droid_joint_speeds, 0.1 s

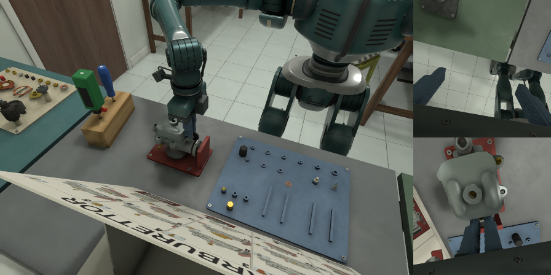R joints 97 61 -100 100 -87 85 -50, 462 -318 113, 0 1 -100, -100 2 0, 8. L joints 140 77 -108 114 -67 113 -140, 331 366 307, 0 0 -100, 0 -100 0, 110. Torso joints 360. Base. Camera 861 -113 563, -63 -25 -73, -37 93 0

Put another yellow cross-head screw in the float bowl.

[-0.02, 0.00, -0.01, 0.00, -0.02, -0.02, 0.00, 0.95, 0.00, 0.00, 0.00, 0.00, 0.00, 0.00, 0.00, 0.00, 0.000, 0.000, 0.000, 0.00]
